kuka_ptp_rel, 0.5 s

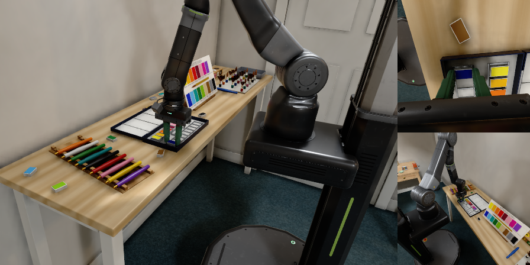R joints -18 52 113 -1 15 -64, 419 45 24, 0 0 -100, 99 -13 1, 31. Torso joints 480. Base. Camera 98 857 497, 24 -86 -45, -95 -31 7

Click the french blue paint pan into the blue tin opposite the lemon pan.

PTP_REL {A1 0.04, A2 0.19, A3 -0.13, A4 0.02, A5 -0.06, A6 -0.05}
GRIP(0.6)
SET_torso({t1 -0.9})
